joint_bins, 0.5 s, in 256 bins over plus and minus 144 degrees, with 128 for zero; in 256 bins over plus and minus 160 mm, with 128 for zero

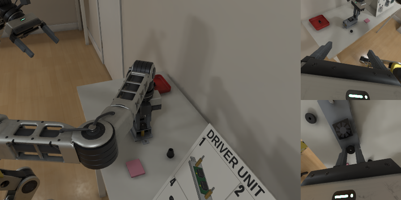R joints 95 56 -90 86 -87 95 -30, 489 -329 859, 0 0 -100, 87 -49 0, 24. L joints 73 43 -33 125 -82 84 6, 370 65 1049, 27 -73 -63, -95 -31 -5, 110. Torso joints 275. Camera 35 -808 1450, 57 56 -59, 71 -70 2

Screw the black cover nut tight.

130 128 126 128 129 127 181 0 128 128 128 128 128 128 128 255 127
